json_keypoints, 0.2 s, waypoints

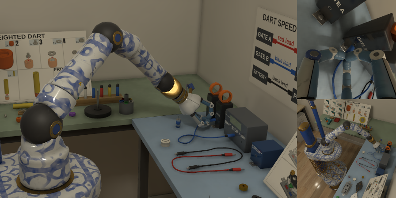R 731 179 31, 73 -17 -67, 11 -93 36, 1, tips 0 -10 134, 5 3 131, -8 6 134. Base. Camera -169 -1089 722, 42 83 -37, 90 -44 3
{"arm": {"points": [643.9, 199.8, 110.5, 730.0, 189.0, 26.9, 732.3, 169.6, 34.4], "thumb": [0.0, -9.9, 133.6], "index": [4.7, 2.7, 130.8], "middle": [-8.3, 5.7, 134.1]}, "base": [0.0, 0.0, 0.000]}

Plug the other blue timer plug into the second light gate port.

{"arm": {"points": [649.6, 199.8, 107.7, 740.1, 187.6, 29.2, 741.9, 169.1, 36.7], "thumb": [0.0, -0.9, 126.6], "index": [-3.3, -1.3, 124.8], "middle": [3.7, -2.3, 124.1]}, "base": [0.2, 0.4, 0.000]}
